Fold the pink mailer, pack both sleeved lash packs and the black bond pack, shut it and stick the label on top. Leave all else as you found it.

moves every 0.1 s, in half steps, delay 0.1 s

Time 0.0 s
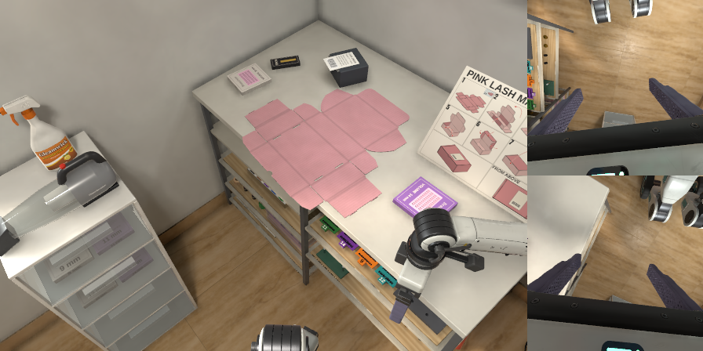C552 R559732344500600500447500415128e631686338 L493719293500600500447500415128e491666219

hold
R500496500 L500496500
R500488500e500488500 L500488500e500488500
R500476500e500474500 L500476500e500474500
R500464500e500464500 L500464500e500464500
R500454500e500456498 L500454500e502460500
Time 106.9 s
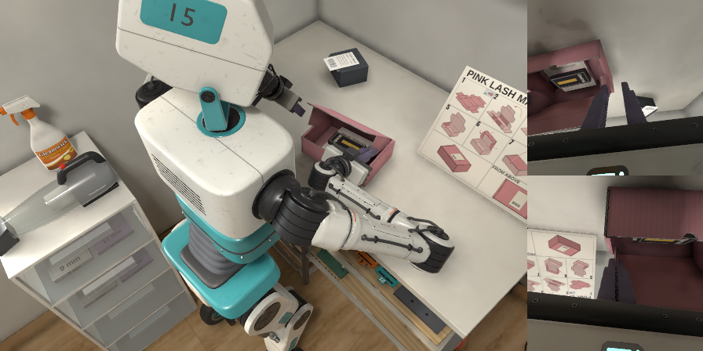C552 R560743458562543566430492571002e570713360 L506728492536585539432495573026e433671523

L488462514508532516500
L490464514508532516500
L494464510508534516500
L500464504508534516534
L510466498508532514500e504472496
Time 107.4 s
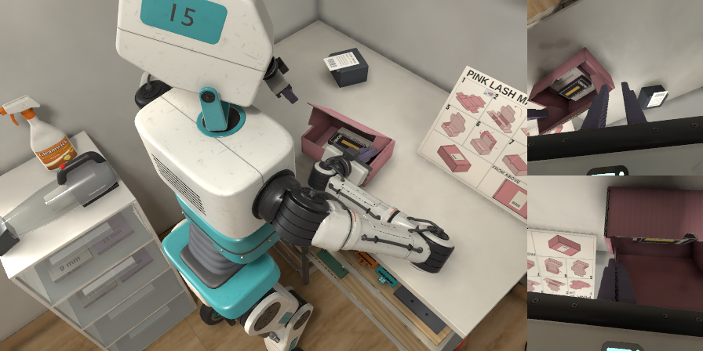C552 R560743458562543565430493571002e570713360 L502718496535588533460481590026e424664524

L516468492508532514500
L522470486508534516500
L528470482508534516500
L532470480508532514500
L534474477508532514500
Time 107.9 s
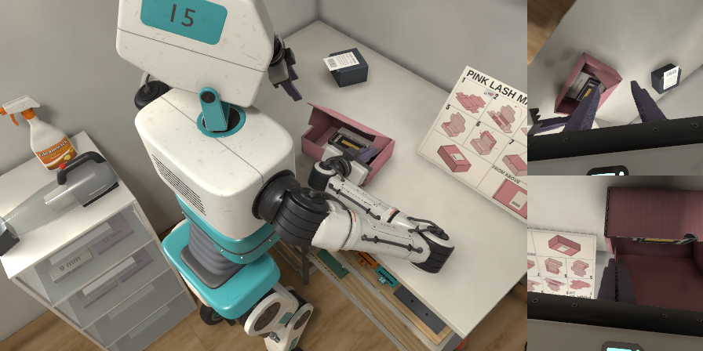C552 R560743458562543565430493571002e570713360 L507709493532590530494471595060e430657522

L544480473508534516500
L554484469508534514500
L561490465506532514500
L567494463508532514500
L571496461508534514500e575482461
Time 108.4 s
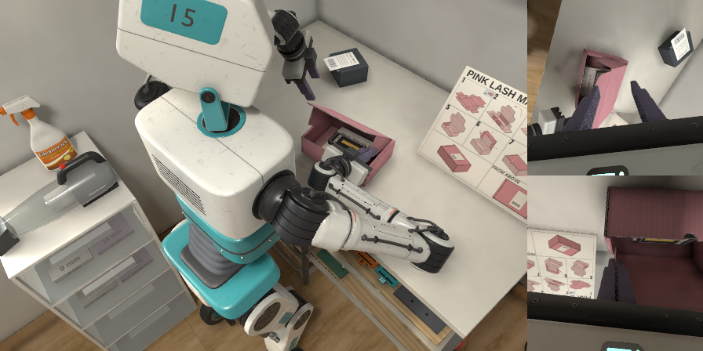C552 R560743458563543565430493571002e570713360 L520703485528592527528466590060e446652517

L571498459508534514500
L567500463508532512500
L559508467506528510500
L542526477504520506500
L522544486502510502500
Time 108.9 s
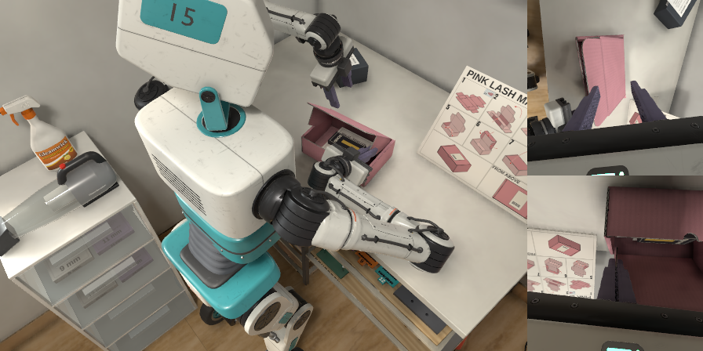C552 R560743458562543565430493571002e570713360 L538703474523594526558466574060e466650505

L500544486500504500500
L486536480
L484532482
L486534486
L490536490
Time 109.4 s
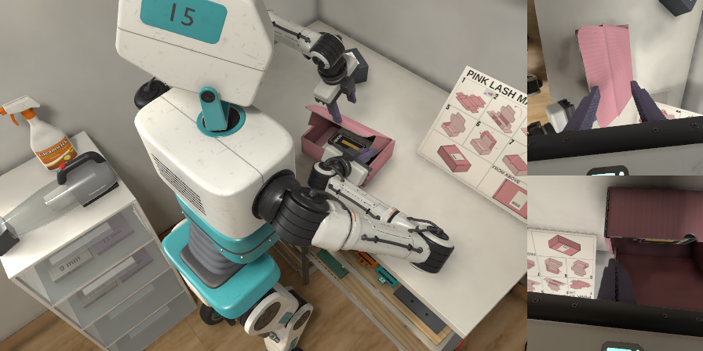C552 R560743458563542566430493571002e570713360 L539713470523594525562466570059e469655504

L494538494e502508500
L498538498e502508500
L500532502e504514500
L502522502
hold
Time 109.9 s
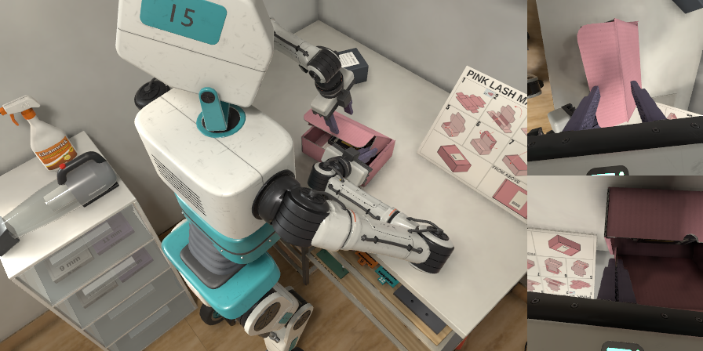C552 R560743458563542566430493571002e570713360 L537722468523594525562466571060e469658505

hold
hold
R500502500498500502526
hold
hold
hold
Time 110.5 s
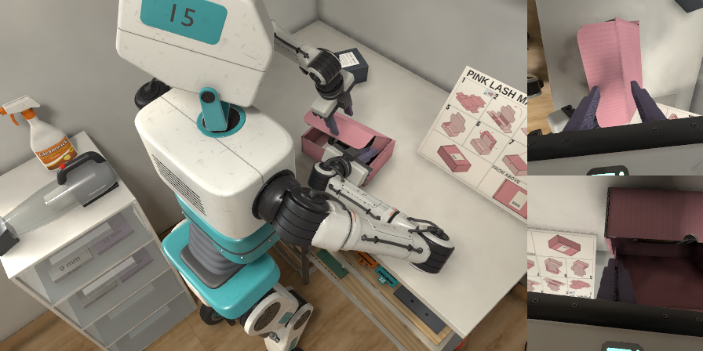C552 R560743458562543565430493571014e570713359 L537723468523594525562466571060e469658505

R500498502498500502500
L500502502
R488504488502500498500
R463514465510502492500e484526492
R451518455512502488500e476536490
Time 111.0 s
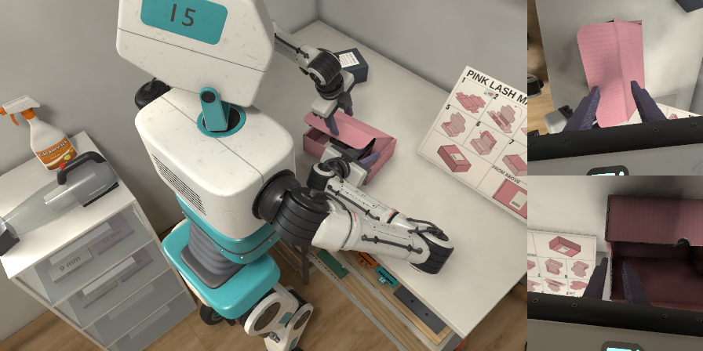C552 R558744456563542566430493571028e570713359 L537723468523594525562466571060e469658505

R457516461510502488500e476534492
R483512466508502494500e490514482
R520506468504500498500
R551500463
R573496457496498502500 L502500502502500500500
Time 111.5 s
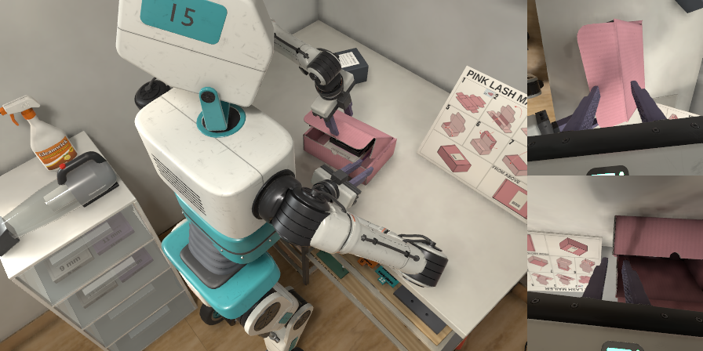C552 R554747445566533568430492571028e566718354 L537723468523594525562466571060e469658505

R578496471492496510500
R568494499486494520500e527416448
R556492519480492528500 L500502500
R548490525478492530500
R544490525480492528500
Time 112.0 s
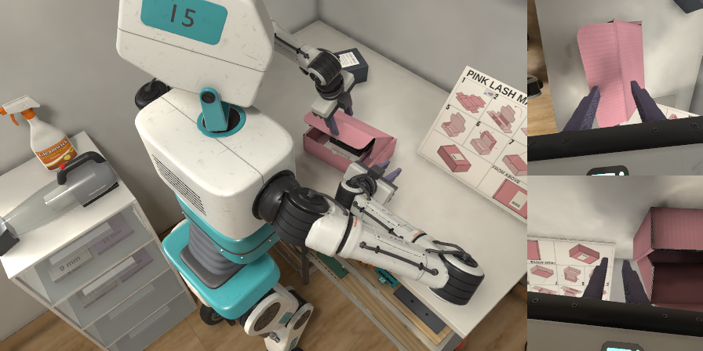C552 R573745443556550566428489569028e573698336 L537723468523594525562466570060e470658505

R542490527480492528500
R539488535480492530500
R531486548480492530500
R523486558480490528500e519466564
R519486564480490528500e517468578
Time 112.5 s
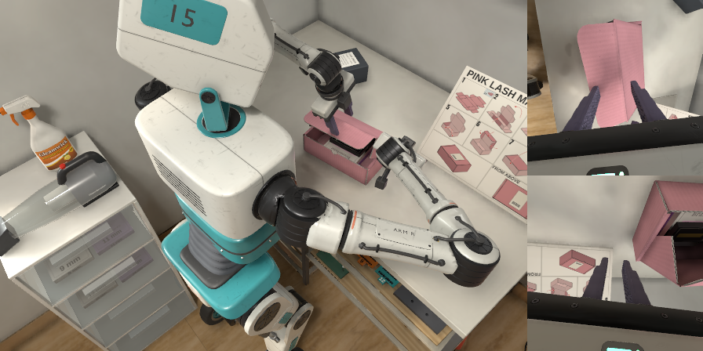C552 R583741454534574558427482566028e577685340 L537723468523594526562466570060e470658505

R513486568480492530500e513476588
R505488572480492530500e507484596
R487494576482492526540e500490606
R465502581484492522540e490496610
R453506583486494520540e482496610
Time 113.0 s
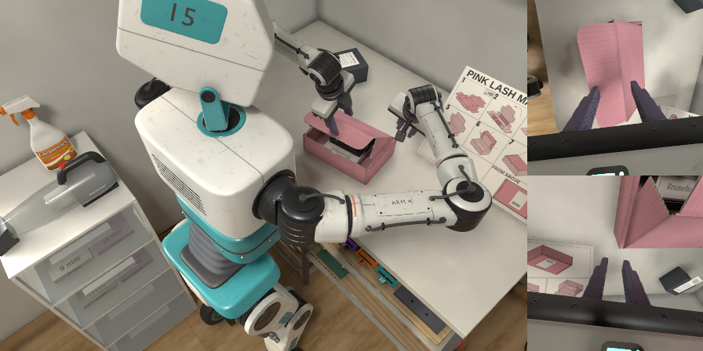C552 R584738474508589545427474563029e580679365 L537723468523594526562466570060e470658505

R449510585486494520540
R457528571486494518523
R469554548486496516500
R482576524488496514500
R494578508490496510500
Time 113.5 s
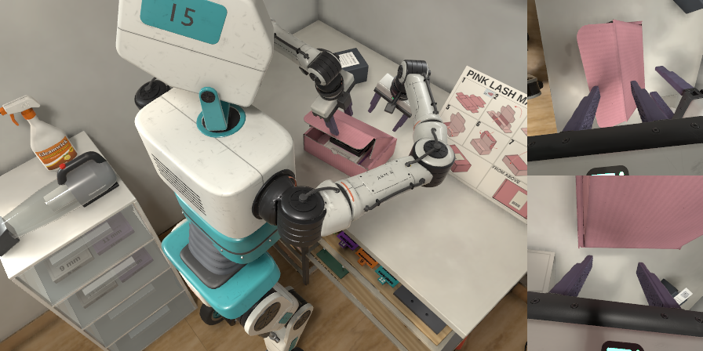C552 R572747492488594533429469563085e572681394 L537723468523594526562466570060e470658505

R500568500492498506500
R500552498496498504500
R500534498498498502500
hold
R502502500
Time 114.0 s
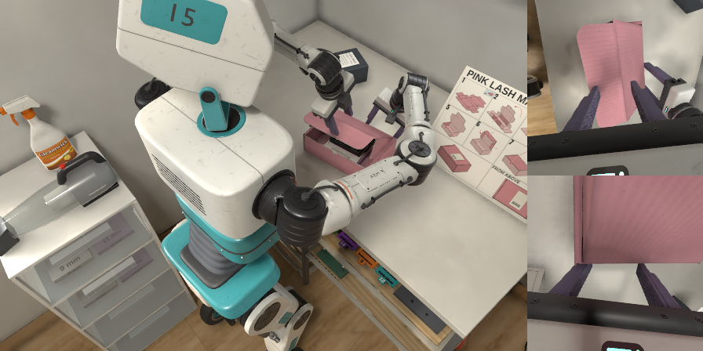C552 R572761492482595527429469563085e566689401 L537723468523594526562466570060e470658505

hold
hold
hold
R496500494492498506500 L512518516496500504500
R490500490486496510500 L522534530490500508500
R490502494490496508500 L522542528488500508500
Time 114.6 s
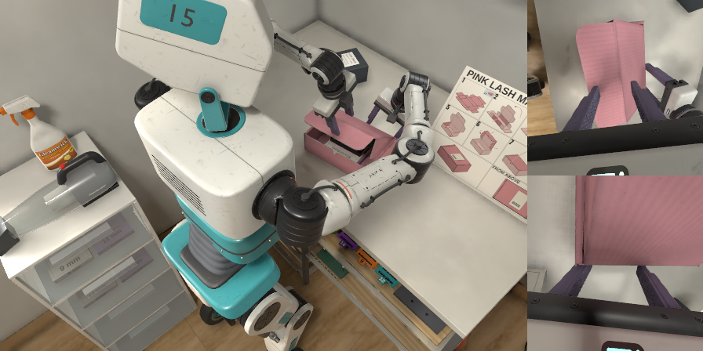C552 R572761491480595524429469563085e565689403 L539725470520595523563469571060e470659505

R492502498 L516544520488500508500
L512544516490500508500
R494502498 L512542516492500508500
L510538514
L508534512
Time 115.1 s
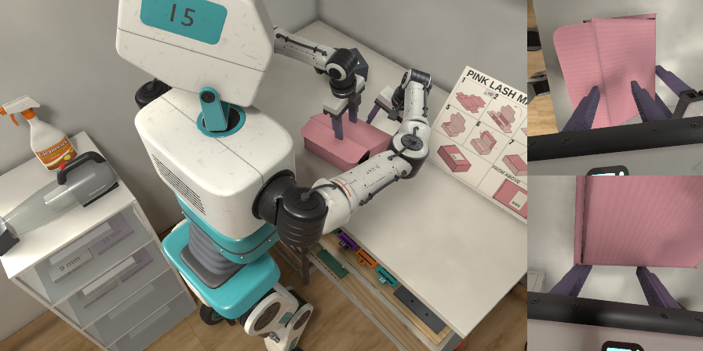C552 R571761491477595521429469564085e563689406 L542736473511599512566484573061e471667506

L506530510508498494500
L502526504512498490500
L500524500514500488500
L498522498512500488500
L498518498
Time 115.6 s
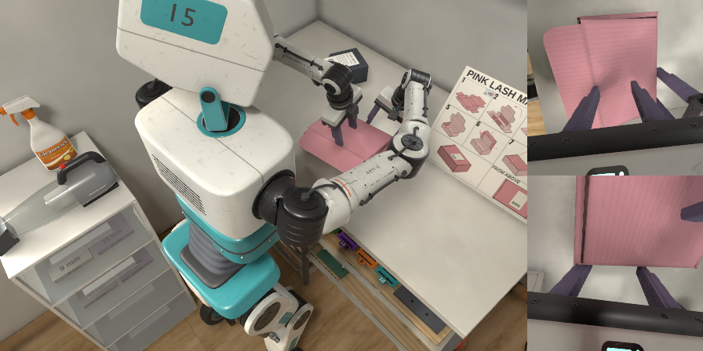C552 R571761491477595521429469564085e563689406 L542743474517597519564474572060e471671506

L496514496500500500500
L496512496490500510500
L496512496484500516516
L496514494482500514500
L496520492484502512500e506508496
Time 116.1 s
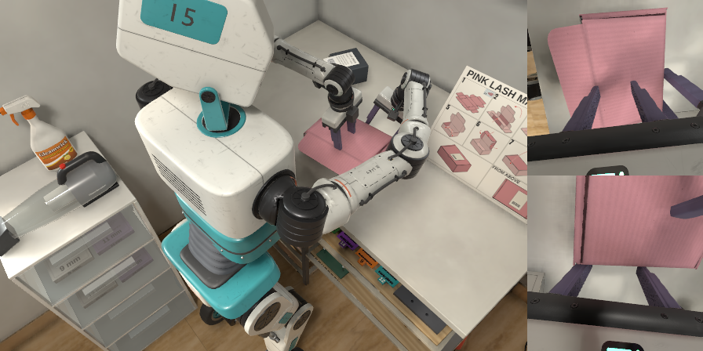C552 R571761491477595521429469563085e563689406 L541746473511599513565483574060e471673506

L494522492488500510500e504512496
L494520492492500508500e504514496
L496526496494500506500
L498530500496500504500
L500526500
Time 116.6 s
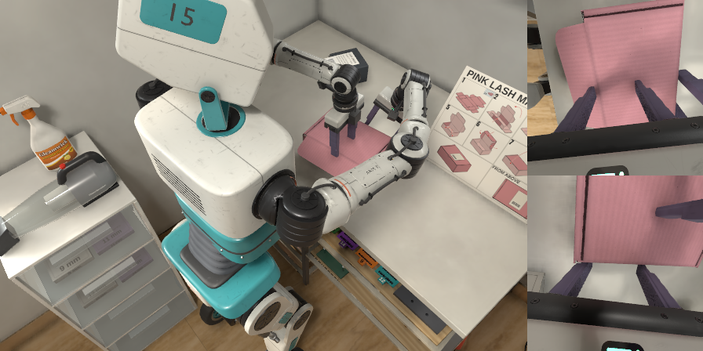C552 R570761491477595521429469563085e563689406 L540751471503600503567496574076e472677505

hold
L500524502
hold
hold
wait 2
R504502502
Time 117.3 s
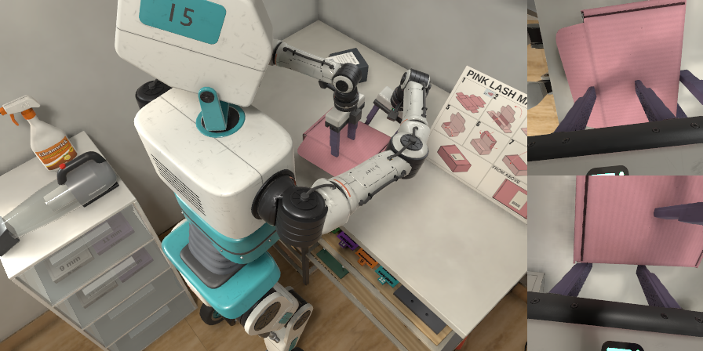C552 R570761491477595521429469563085e563689406 L540752471502600501567498574075e472677504

hold
hold
hold
L498506500
L498486500
L502458502
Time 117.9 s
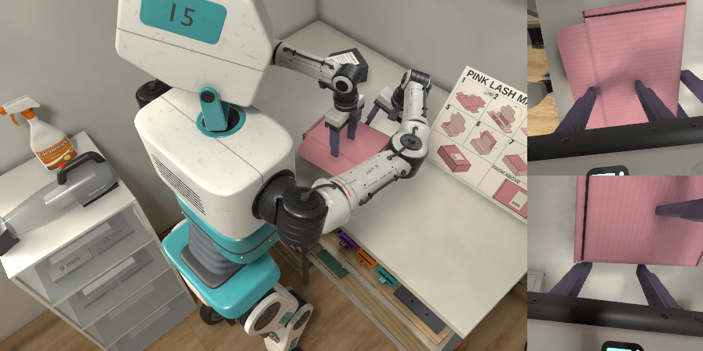C552 R571762491477595521429469563085e563689406 L539751471501600502567498574076e472677504

L502434502
L500440502
L500456502500500500500
L500476500
hold
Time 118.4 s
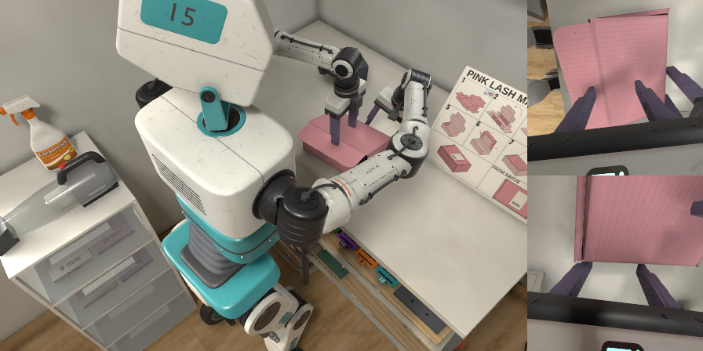C552 R571761491477595521429469563085e563689406 L540738471503600503567496574076e472671505

hold
hold
hold
R498500496500504500500 L490494492498502502540e496488502
R498500494500506500500 L480488486496504502540e492486506
R500500494 L476490486498504502540e490494508
